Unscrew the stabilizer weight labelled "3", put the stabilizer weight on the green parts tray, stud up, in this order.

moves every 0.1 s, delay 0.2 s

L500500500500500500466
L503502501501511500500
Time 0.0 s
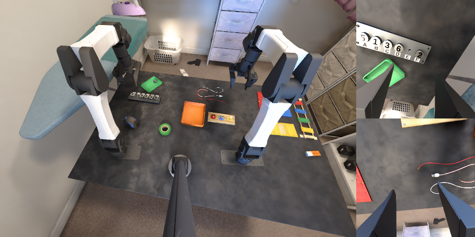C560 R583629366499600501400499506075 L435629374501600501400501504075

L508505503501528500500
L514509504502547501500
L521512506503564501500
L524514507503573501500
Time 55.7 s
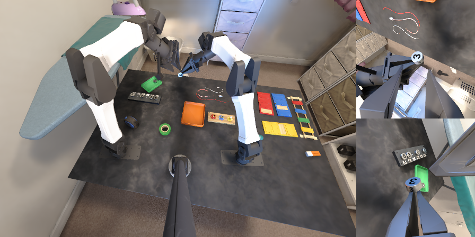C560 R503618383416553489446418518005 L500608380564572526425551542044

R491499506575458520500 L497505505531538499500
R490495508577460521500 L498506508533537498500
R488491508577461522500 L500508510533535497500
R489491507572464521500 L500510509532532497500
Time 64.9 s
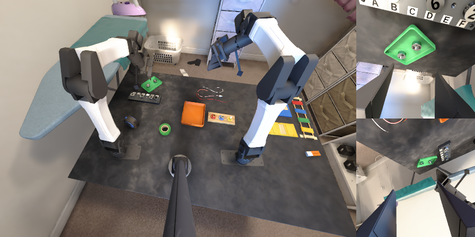C560 R542608387427565522459485410075 L451635394510589544402502518075

hold
hold
hold
hold
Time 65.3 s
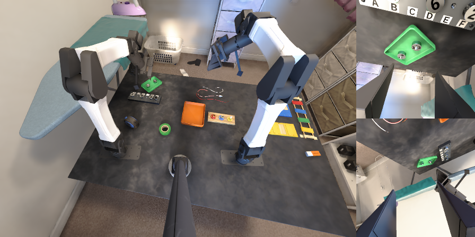C560 R542608387427565522459485410075 L451635394510589544402502518075

hold
hold
hold
hold
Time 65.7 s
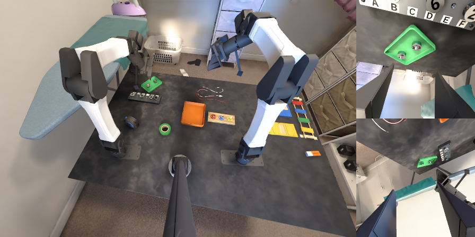C560 R542608387427565522459485410075 L451635394510589544402502518075

done
